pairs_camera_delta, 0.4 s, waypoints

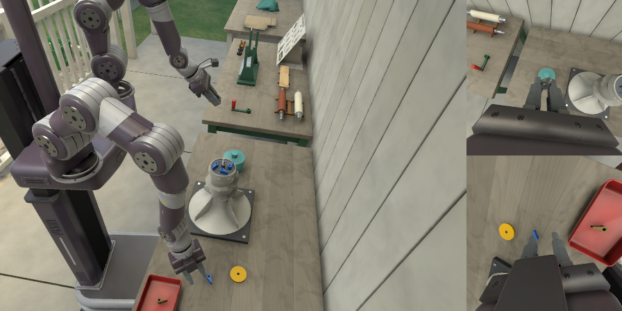R -114 373 927, 22 81 55, -89 40 -23, 32. L -66 -215 1163, 55 55 64, -3 77 -64, 17. Base. Camera 988, 8 -74 -67

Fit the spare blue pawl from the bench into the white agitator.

R: position x=+46 y=+1 z=+31 rotation rx=+8.6 ry=-10.1 rz=+14.5 grip=+3 | L: position x=+1 y=+0 z=+0 rotation rx=-0.1 ry=+0.0 rz=+0.0 grip=-17 | base forward=+0 left=+0 turn_left=+0.0
